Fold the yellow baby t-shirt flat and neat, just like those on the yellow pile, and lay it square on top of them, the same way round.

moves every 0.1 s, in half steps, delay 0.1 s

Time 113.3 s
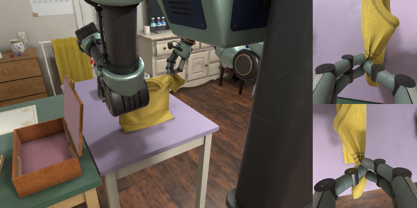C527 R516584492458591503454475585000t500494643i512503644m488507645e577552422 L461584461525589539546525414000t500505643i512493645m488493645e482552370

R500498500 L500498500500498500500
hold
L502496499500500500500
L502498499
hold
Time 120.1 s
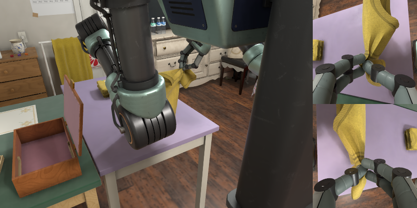C527 R528568468444581515457456579000t500494643i512503644m488507645e594557397 L473567438523579556542544421000t500505643i512493645m488493645e497557344

R515476474505500506500 L513476473510502502500
R512478474505500506500 L513478475508502501500
R512480477507498505500 L512480477508502501500
R510484481505498503500m500482491 L511484480
R508488482504500505500 L510486484506502500500
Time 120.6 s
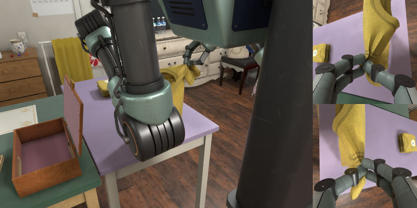C527 R532562462440578519459450576000t500494643i512503644m488507645e600557391 L477562432523575562541550424000t500505643i512493645m488493645e500556336

R506492489 L505492490
R503496495 L502496496
hold
hold
hold
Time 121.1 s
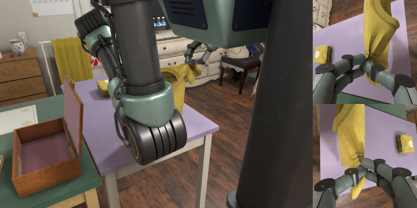C527 R532561461439577520460448575000t500494643i512503644m488507645e602556390 L477561431523574563540551424000t500505643i512493645m488493645e500556335

hold
hold
R498506501499500498500 L500508500498498501500
R497516505497500497500 L498518504496498501500
R495524510496500495500 L495524510494498500500
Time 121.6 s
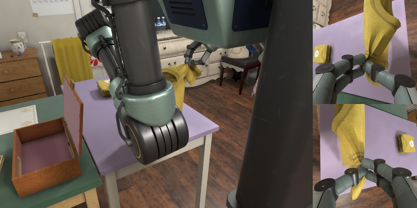C527 R532563462440578519459450576000t500494643i512503644m488507645e601556390 L477563431522575562541550424000t500505643i512493645m488493645e502556336

R494528511495502494500 L492524512492498499500
R492528515493502495500 L492526515492498499500
R490528519493500495500 L490530516492498499500
R487528522495500494500 L487530522492498499500
R485528526493502492500 L487528527490498498500
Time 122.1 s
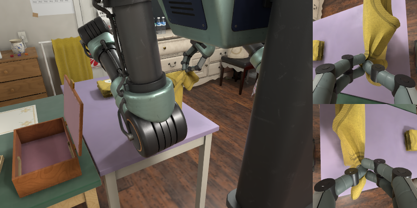C527 R529572467444582515457456579000t500494643i512503644m488507645e595557394 L474571436522580556542544421000t500505643i512493645m488493645e500556342

R484530530493502492500 L484530530490498498500
R482530534493502492500 L482530534490498498500
R480530535493502492500 L480528535489500499500
R480528535492502491500 L480528535489500499500
R480528535493502492500 L480530535490498498500
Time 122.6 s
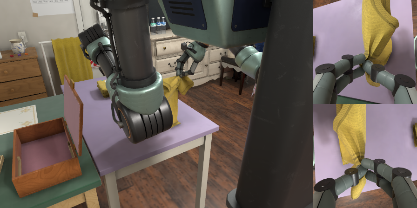C527 R524580476451587510455466583000t500494643i512503644m488507645e587557404 L469580446524585548544534417000t500505643i512493645m488493645e494556353

R480528535493502492500 L480530535490498498500
R483528533493500492500 L481528533492498499500
R484528530495500494500 L482526531492498499500
R485528529495502494500 L485526529492500499500
R487524527495502494500 L487524527493500498500
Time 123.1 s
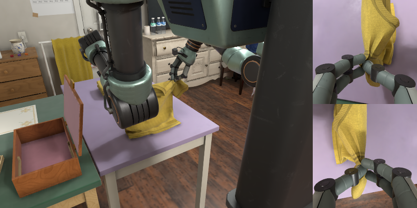C527 R519589486457590504454474585000t500494643i512503644m488507645e580554415 L464589455525588540545526415000t500505643i512493645m488493645e487554364

R487520525496500495500 L487522525494498500500
R489518520497500497500 L489520520494498500500
R492516518497500497500 L492516518
R493512514497502497500 L492512512497500500500
R495506507 L495506507
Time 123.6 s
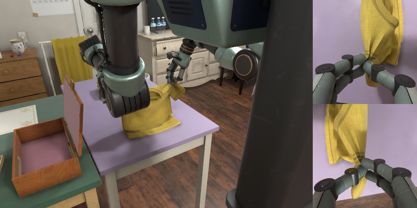C527 R516595492461592501454479586000t500494643i512502644m488507645e577552422 L461595461525590536546521414000t500505643i512493645m488493645e483552370

hold
hold
hold
hold
hold
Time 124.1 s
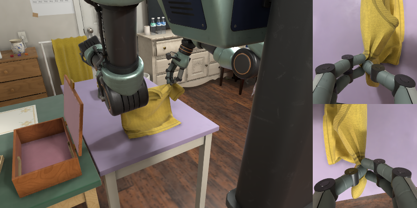C527 R515595492461592501454479586000t500494643i512502644m488507645e576552422 L461595462525590536546521414000t500505643i512493645m488493645e482552370

hold
R502498499
hold
R503498495 L503498495 B502500500
R505498490 L505498490 B504499500
R505500488 L507498486 B506499500
R508500485 L508500485 B508500500
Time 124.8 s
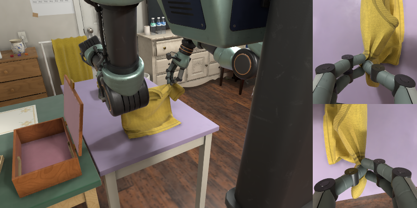C527 R516595492461592501454479586000t500494643i512502644m488507645e576552422 L461595461525590536546521414000t500505643i512493645m488493645e483552370

R510498481 L508498482 B510500500
R509498477 L509498477 B512499500
R509498474 L511498472 B513499500
R513498473 L513498473 B514499500
R515498471 L515498471 B515499500
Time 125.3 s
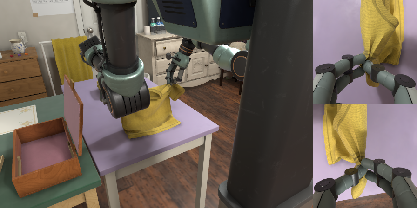C527 R516595492461592502454479586000t500494643i512502644m488507645e576554422 L461595461525590536546521414000t500505643i512493645m488493645e483554371

R514498470 L515498471 B516499500
R514498470 L512498471 B516500500
R513498473 L512500471 B515500500
R512498474 L512500471 B514499500
R512498474 L512498474 B513499500
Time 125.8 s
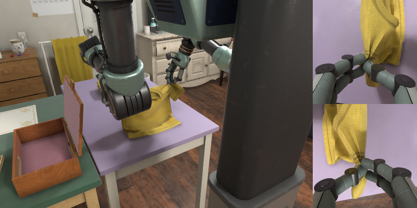C527 R515595492461592501454479586000t500494643i512502644m488507645e575556422 L460595462525590536546521414000t500505643i512493645m488493645e484556372

R513498475 L512498477 B512499500
R511500480 L511498480 B511499500
R508498482 L508498482 B509499500
R505498485 L507498486 B507500500
R504498489 L505498488 B505500500
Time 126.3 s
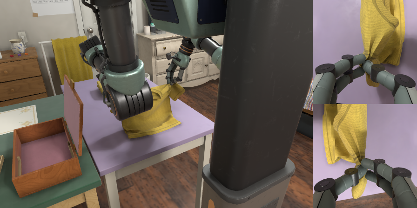C527 R516595492461592501454479586000t500494643i512502644m488507645e574556422 L461595462525590536546521414000t500505643i512493645m488493645e485556373

hold
R502498496
hold
hold
hold
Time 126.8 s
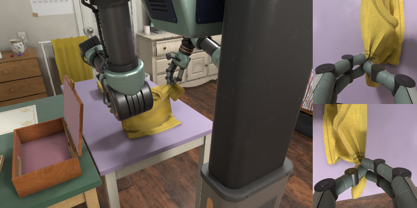C527 R516595492461592501454479586000t500494643i512502644m488507645e574556422 L461595462525590536546521414000t500505643i512493645m488493645e485556373

hold
hold
hold
hold
R497504505500500497500 L497504505498500501500
R490512513499500496500 L493512514495500504500
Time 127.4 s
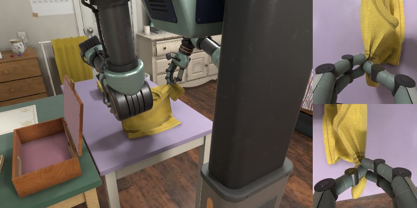C527 R516595492461592501454479586000t500494643i512502644m488507645e573556422 L461595462525590535546521414000t500505643i512493645m488493645e484556373

R487518522499500493500 L490518522493498504500
R485522526501502492500 L487522527493498504500
R484524530501502492500 L485524529494498505500
R482526531499502490500 L484528530492498507500
R481528533499502490500 L482528534490498506500
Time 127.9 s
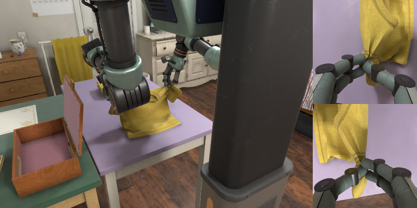C527 R511602500468595501453483587000t500494643i512502644m488507645e567554430 L457601469521593530547517413000t500505643i512493645m488493645e482555383

R479530537501502489500 L482530537490498506500
R477532541500500487500 L479532540490498506500
R477532541500500487500 L479532540489498509500
R477530541501502489500 L479530540491500508500
R479528537501502489500 L480530538491500508500
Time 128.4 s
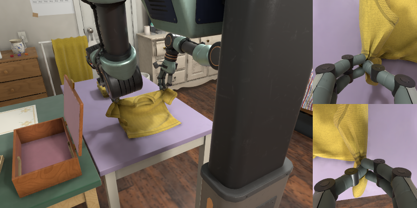C527 R505611510479598500452490587000t500494643i512502644m488507645e558549444 L451611480515597520547511412000t500505643i512493645m488493645e475549397

R480526535502502490500 L480528535491498508500
R482524534502500490500 L483524533492498507500
R482522531501500492500 L483522533494498505500
R484520527501500492500 L485520529494500505500
R488518523502502493500 L486518523494500505500
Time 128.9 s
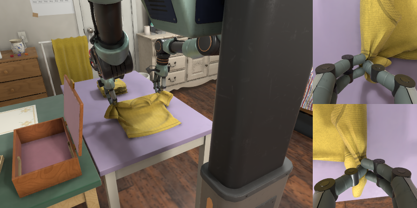C527 R500619520488599501452494588000t500494643i512502644m488507645e550538458 L446619490509599512548507412000t500505643i512493645m488493645e468539412

R490512516500502494500 L490512516495500504500
R497504508500500497500 L495504507
hold
hold
R503496495
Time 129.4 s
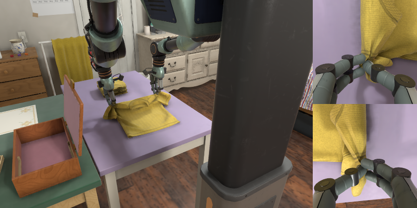C527 R498621524491600501453495588000t500494643i512502644m488507645e547532464 L444621493507599510547505412000t500505643i512493645m488493645e465534417

hold
hold
hold
hold
L499496496
